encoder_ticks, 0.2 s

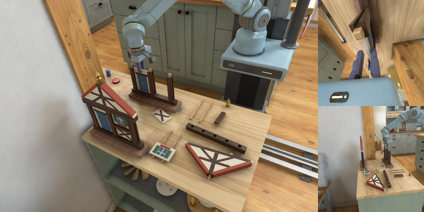R joints 30 48 -8 76 -12 66 33, 566 -354 174, 0 -2 -100, 100 1 0, 17. Torso joints 475. Base. Camera 1226 212 716, -60 -44 -67, -52 85 -9
2393,2589,1961,2915,1907,2795,2424,17,475,0,0,2048

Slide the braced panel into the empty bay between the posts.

2391,2586,1959,2905,1902,2811,2421,17,475,0,0,2048
